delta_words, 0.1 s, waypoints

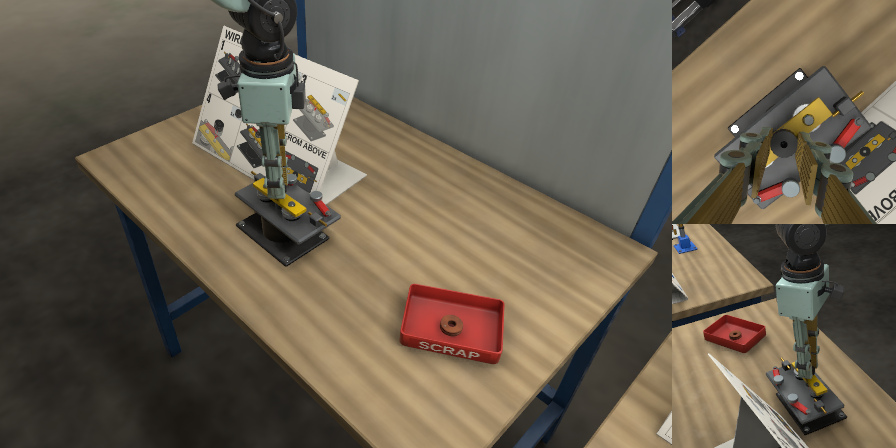R -117 664 866, 0 100 0, 7 0 100, 31. Camera 802, 0 67 74, 100 0 0

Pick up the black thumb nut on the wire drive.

R right 0 cw 37 close 31
